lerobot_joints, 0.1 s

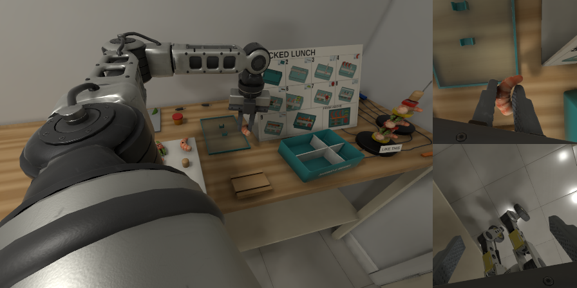R joints 149 64 -121 118 -58 100 -100, 329 -279 268, 0 0 -100, -50 -87 0, 110. L joints 93 80 -95 104 90 -89 77, 392 411 82, 0 0 -100, 80 -60 0, 21. Torso joints 402. Base. Head 59 43. Camera 82 72 421, 38 63 -68, 86 -51 0
{"right_j1.pos": 149.4, "right_j2.pos": 64.1, "right_j3.pos": -121.2, "right_j4.pos": 117.7, "right_j5.pos": -58.4, "right_j6.pos": 100.1, "right_j7.pos": -100.4, "right_grip.pos": 100, "left_j1.pos": 93.3, "left_j2.pos": 79.7, "left_j3.pos": -94.7, "left_j4.pos": 104.3, "left_j5.pos": 90.1, "left_j6.pos": -88.7, "left_j7.pos": 77.5, "left_grip.pos": 19, "t1.pos": 402.0, "forward.pos": 0.0, "left.pos": 0.0, "turn_left.pos": 0.0, "pan.pos": 59.3, "tilt.pos": 42.6}

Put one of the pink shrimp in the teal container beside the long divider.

{"right_j1.pos": 149.5, "right_j2.pos": 64.0, "right_j3.pos": -121.1, "right_j4.pos": 117.5, "right_j5.pos": -58.2, "right_j6.pos": 100.3, "right_j7.pos": -100.5, "right_grip.pos": 100, "left_j1.pos": 96.4, "left_j2.pos": 67.9, "left_j3.pos": -98.6, "left_j4.pos": 99.3, "left_j5.pos": 91.9, "left_j6.pos": -87.3, "left_j7.pos": 93.1, "left_grip.pos": 18, "t1.pos": 400.4, "forward.pos": 0.0, "left.pos": 0.0, "turn_left.pos": 0.0, "pan.pos": 59.2, "tilt.pos": 42.6}
